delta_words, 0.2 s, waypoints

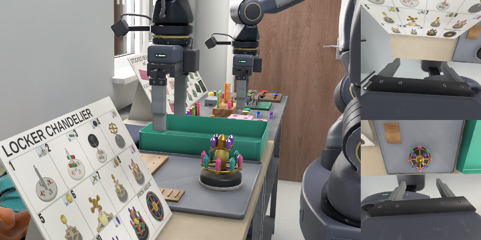R 161 230 1241, 0 100 0, 20 0 98, 81. L -13 180 824, 0 100 0, 27 0 96, 110. Base. Camera 461, 0 22 98, 100 -2 0

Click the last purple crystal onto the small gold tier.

R right 3 up 5 near 4 cw 4 open 29 L right 0 B500500500
